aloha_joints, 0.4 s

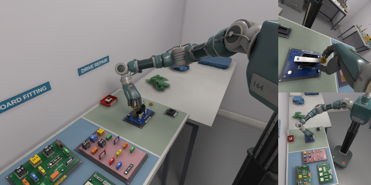R joints 14 60 -17 67 94 -98 -122, 374 -451 101, 0 -1 -100, -33 94 -1, 32, tips 14 23 124, 23 70 125, 7 70 125, -10 40 66, -21 39 60. Torso joints 889. Base. Camera 542 304 681, -21 -82 -53, -97 24 1
[0.243, 1.051, -0.303, 1.171, 1.646, -1.706, -2.137, 0.34, 0.014, 0.023, 0.124, 0.023, 0.070, 0.125, 0.007, 0.070, 0.125, -0.010, 0.040, 0.066, -0.021, 0.039, 0.060, 0.889, 0.000, 0.000, 0.000]

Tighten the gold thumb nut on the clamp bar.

[0.243, 1.050, -0.303, 1.174, 1.645, -1.705, -2.131, 0.29, 0.015, 0.026, 0.124, 0.023, 0.068, 0.125, 0.007, 0.067, 0.125, -0.010, 0.040, 0.066, -0.021, 0.039, 0.060, 0.889, 0.000, 0.000, 0.000]
